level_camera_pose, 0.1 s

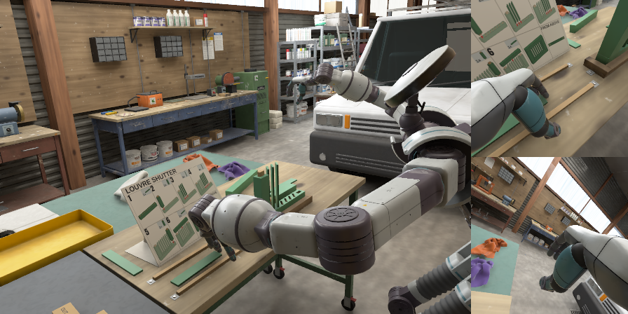R 316 283 1982, -26 87 42, -47 -49 73, 57, tips 22 19 153, 29 96 155, 6 97 155. L -75 678 1067, 38 92 6, 54 -17 -83, 48, tips 21 -11 153, 21 -105 155, 9 -54 93. Base. Camera 708, -2 30 95, 100 6 0
R579571745474587542453451573057t500500500i500500500m500500500 L481670517538592506554483417048t500500500i500500500m500500500 B500500500

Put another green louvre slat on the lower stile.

Rm500499500 L478670513538592506554483417049m500500499
